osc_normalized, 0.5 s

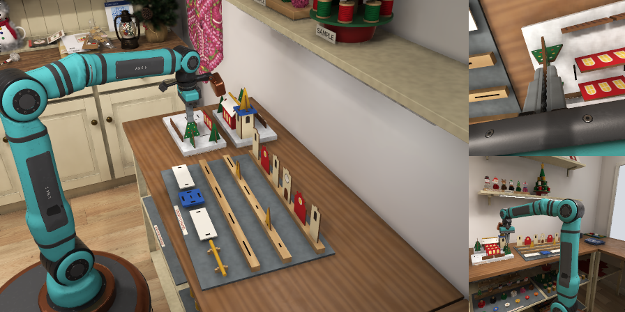R 612 47 138, 1 -1 -100, 28 96 0, 3. Base. Camera -140 -1181 893, 51 66 -54, 78 -62 -2

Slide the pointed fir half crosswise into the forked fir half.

[-0.004, 0.002, -0.076, 0.000, 0.000, 0.000, 1.00, 0.000, 0.000, 0.000]
